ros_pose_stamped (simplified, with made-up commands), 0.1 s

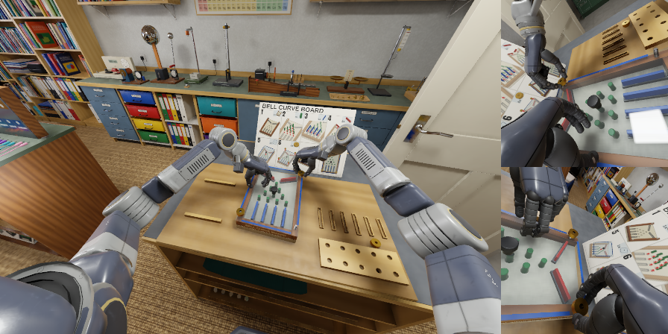R 680 -78 82, -2 2 -100, 55 84 0, 19, tips 15 29 124, 24 63 125, 6 62 125, -10 43 56, -22 42 51. L 575 88 80, -1 2 -100, -44 90 2, 35, tips 15 -22 125, 23 -72 125, 6 -72 125, -10 -40 66, -21 -39 60. Base. Camera 118 18 563, 74 16 -65, 21 -98 0
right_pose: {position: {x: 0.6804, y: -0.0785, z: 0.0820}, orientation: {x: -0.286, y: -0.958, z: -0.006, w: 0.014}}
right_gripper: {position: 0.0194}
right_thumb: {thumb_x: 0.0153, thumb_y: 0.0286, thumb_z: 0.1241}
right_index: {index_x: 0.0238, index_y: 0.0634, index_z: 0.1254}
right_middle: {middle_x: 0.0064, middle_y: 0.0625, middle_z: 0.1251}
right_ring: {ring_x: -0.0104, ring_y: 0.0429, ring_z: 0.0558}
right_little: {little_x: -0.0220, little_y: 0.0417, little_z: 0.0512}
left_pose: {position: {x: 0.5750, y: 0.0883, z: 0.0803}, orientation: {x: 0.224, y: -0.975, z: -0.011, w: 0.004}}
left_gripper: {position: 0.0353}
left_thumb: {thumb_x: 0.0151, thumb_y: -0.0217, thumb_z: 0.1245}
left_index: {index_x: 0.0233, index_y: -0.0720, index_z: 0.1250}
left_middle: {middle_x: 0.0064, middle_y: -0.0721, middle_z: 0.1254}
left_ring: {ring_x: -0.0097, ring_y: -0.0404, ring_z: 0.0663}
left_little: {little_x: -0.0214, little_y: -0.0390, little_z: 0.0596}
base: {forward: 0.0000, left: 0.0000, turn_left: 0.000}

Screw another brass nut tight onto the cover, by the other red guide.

right_pose: {position: {x: 0.6809, y: -0.0785, z: 0.0823}, orientation: {x: -0.286, y: -0.958, z: -0.006, w: 0.014}}
right_gripper: {position: 0.0046}
right_thumb: {thumb_x: 0.0177, thumb_y: 0.0443, thumb_z: 0.1195}
right_index: {index_x: 0.0229, index_y: 0.0550, index_z: 0.1233}
right_middle: {middle_x: 0.0058, middle_y: 0.0563, middle_z: 0.1224}
right_ring: {ring_x: -0.0106, ring_y: 0.0432, ring_z: 0.0556}
right_little: {little_x: -0.0216, little_y: 0.0417, little_z: 0.0512}
left_gripper: {position: 0.0351}
left_thumb: {thumb_x: 0.0155, thumb_y: -0.0213, thumb_z: 0.1248}
left_index: {index_x: 0.0233, index_y: -0.0721, index_z: 0.1250}
left_middle: {middle_x: 0.0064, middle_y: -0.0715, middle_z: 0.1255}
left_little: {little_x: -0.0212, little_y: -0.0394, little_z: 0.0595}
base: {forward: -0.0001, left: -0.0001, turn_left: 0.000}
